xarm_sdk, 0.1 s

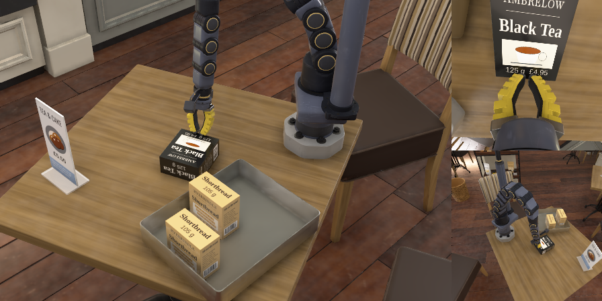R 303 55 825, 7 17 -98, 93 -36 0, 6. Camera 194 1267 1776, 3 -76 -65, -100 -4 1
arm.set_servo_cartesian([303.3, 55.4, 825.4, 179.9, -10.7, 68.8])
arm.set_gripper_position(60)

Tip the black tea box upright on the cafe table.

arm.set_servo_cartesian([303.2, 55.4, 819.1, 179.8, -10.7, 68.7])
arm.set_gripper_position(0)
